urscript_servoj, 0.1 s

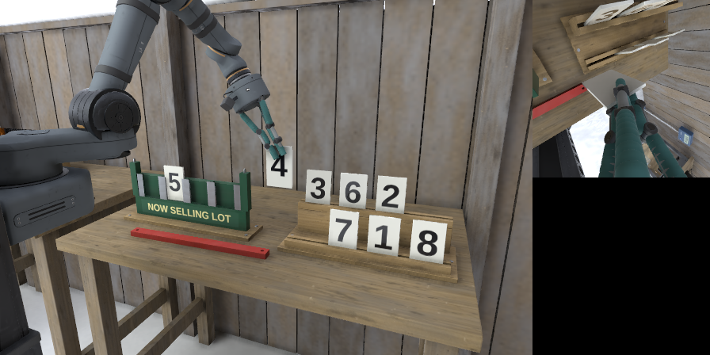R joints 43 -27 20 111 -55 56 -34, 494 -344 261, 0 -50 -87, 50 -75 43, 11. Torso joints 826. Base. Camera -374 -700 462, 88 40 -27, 41 -91 -2
servoj([0.7422, -0.4627, 0.3457, 1.9295, -0.9562, 0.9786, -0.5922])
rq_move(233)
set_torso([0.826])
set_base([0.000, 0.000, 0.0000])

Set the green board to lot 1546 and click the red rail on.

servoj([0.6365, -0.4784, 0.2490, 1.8887, -0.9449, 1.1917, -0.6675])
rq_move(254)
